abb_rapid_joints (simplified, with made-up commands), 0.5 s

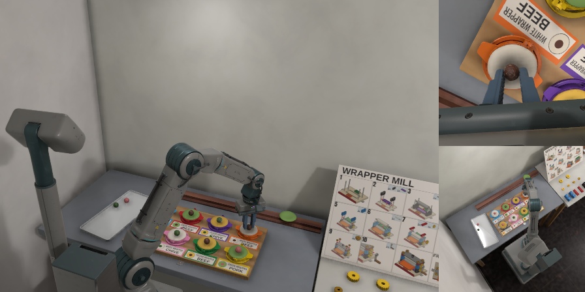R joints 30 27 -2 98 1 54 -72, 498 -268 53, 0 0 -100, -64 77 0, 21. Torso joints 480. Base. Camera -743 -559 1071, 84 29 -46, 34 -94 3
MoveAbsJ [30.2,27.4,-1.7,98.4,1.0,54.4,-72.0], v10, fine, tool0;
g_MoveTo 21.4;
Set_torso [480.5];
Set_base [0.0,0.0,0.0];

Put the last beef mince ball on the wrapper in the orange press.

MoveAbsJ [30.1,27.3,-1.7,98.5,0.9,54.3,-72.0], v10, fine, tool0;
g_MoveTo 32.6;
